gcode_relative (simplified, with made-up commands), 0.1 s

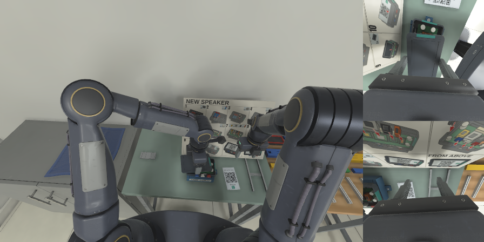R 426 -274 72, 0 0 -100, 10 -99 0, 69. L 360 -39 105, 0 0 -100, -99 -13 0, 83. Base. Camera 52 5 695, 68 5 -73, 7 -100 0

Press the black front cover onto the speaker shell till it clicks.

T1 G91 G1 X0.1 Y-0.4 Z-0.2
T2 G91 G1 X1.5 Y-8.1 Z-4.4 A-0.2 B0.3 C-1.9 S73.0
